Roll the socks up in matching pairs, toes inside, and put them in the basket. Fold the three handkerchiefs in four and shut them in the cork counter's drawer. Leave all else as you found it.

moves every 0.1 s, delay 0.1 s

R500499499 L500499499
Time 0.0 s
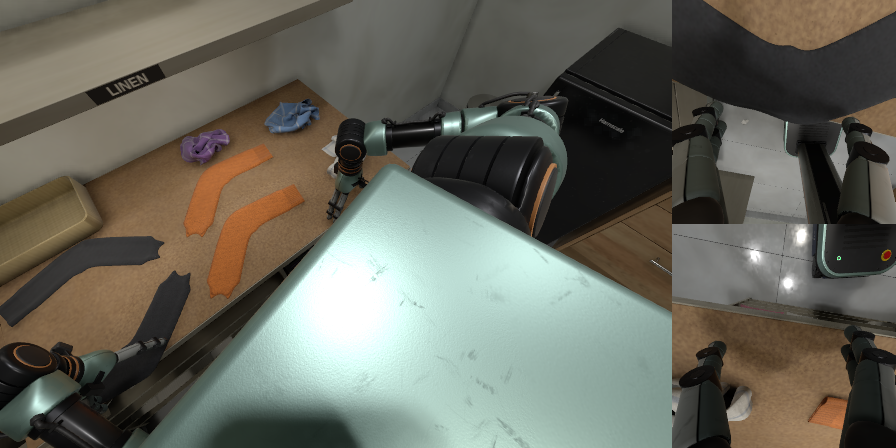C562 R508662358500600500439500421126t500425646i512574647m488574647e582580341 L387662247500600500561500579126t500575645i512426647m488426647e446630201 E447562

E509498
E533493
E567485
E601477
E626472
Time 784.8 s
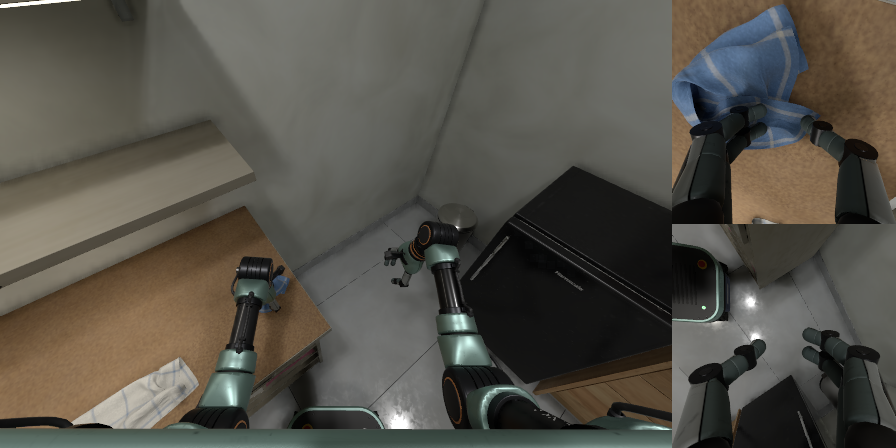C550 R543677352473595514488482598040t500471645i512528646m488528646e558630264 L444695336487599511575517435037t500527645i512473646m488473646e449633250 E500550

L506501493499498499500
L505502494498498498500
L504502495497499497500
L503502495497499496500
L503502495497499496500
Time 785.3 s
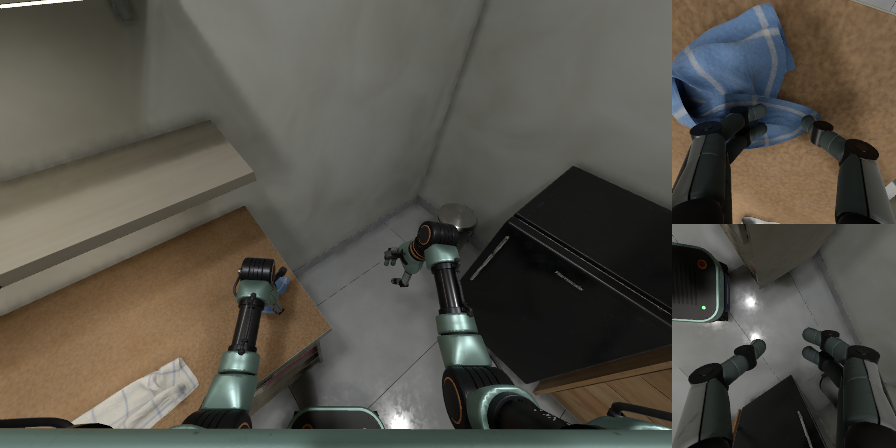C550 R543677352473595514488482598040t500471645i512528646m488528646e558630264 L446695334491599508577512437038t500528645i512473646m488473646e450633250 E500550

L502502496497499496500
L502502496497499496500
L503502495497499496500t500505502
L503502495497499497500
L502502496498499498500
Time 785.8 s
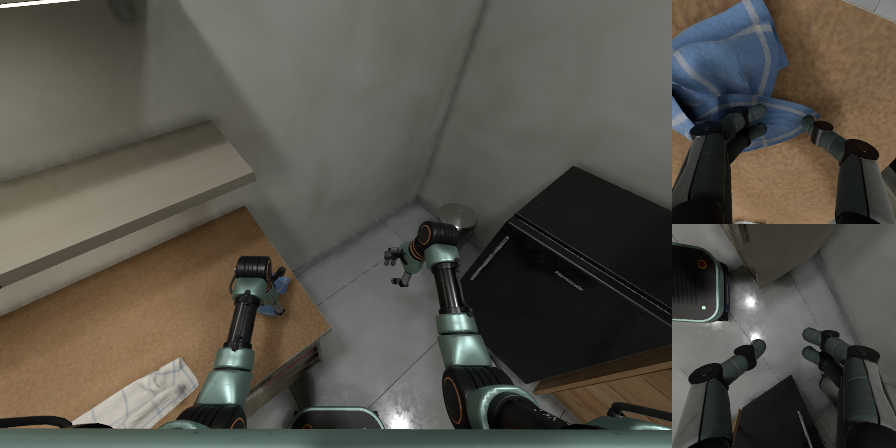C550 R543677352473595514488482598040t500471645i512528646m488528646e558630264 L448696332497600503578504438038t500528645i512473646m488473646e448633251 E500550

hold
hold
L500502498t500497500i500504500m500504500
L499502499t500494500i500505500
Lm500504500
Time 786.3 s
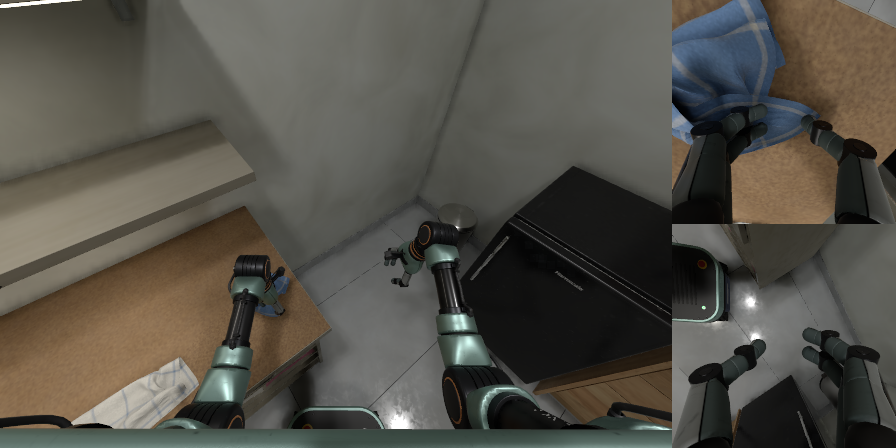C550 R543677352473595514488482598040t500471645i512528646m488528646e558630264 L448696332499600501579502439035t500527646i512475646m488475646e447633252 E500550

L497502500t500496499i500505500m500504500
L497502501t500499499i500505500m500504500
L496501501i500505500m500504500
L497501501i500505500m500504500
L497501501i500505500m500504500
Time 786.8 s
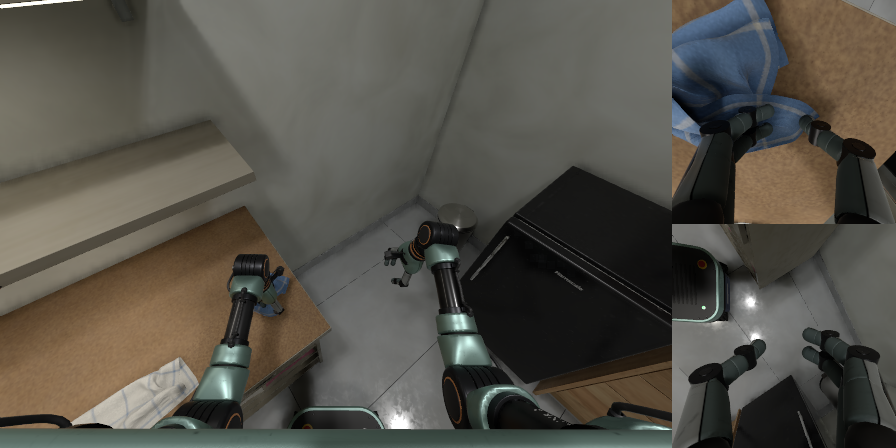C550 R543677352473595514488482598040t500471645i512528646m488528646e558630264 L447696333499600501579501439027t500526645i512483646m488481646e446633253 E500550

Lt500499500i500505500m500504500
L498501501t500499500i500505500m500504500
L497501501i500505500m500504500
L497501501t500499500i500505500m500504500
L497501501i500505500m500504500
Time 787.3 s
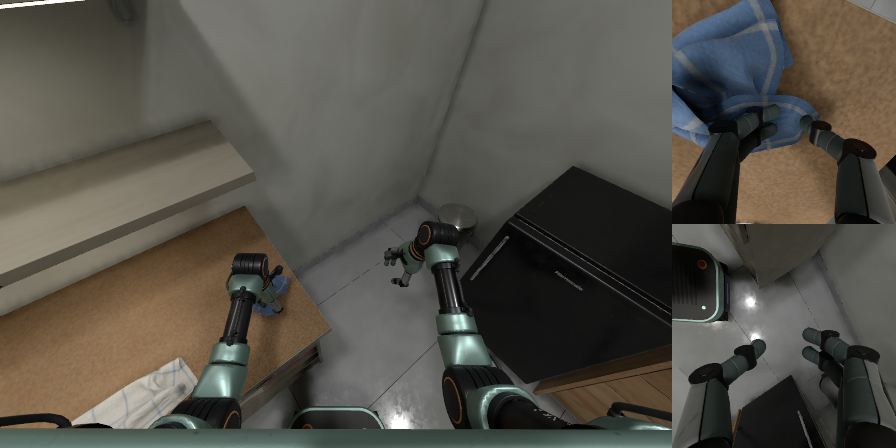C550 R543677352473595514488482598040t500471645i512528646m488528646e558630265 L446696334499600501579501439022t500527646i512489647m488486646e445633253 E500550

L497501501i500505500m500504500
L497500501t500499500i500505500m500504500
Li500505500m500504500
Li500505500m500504500
L499501499i500505500m500505500
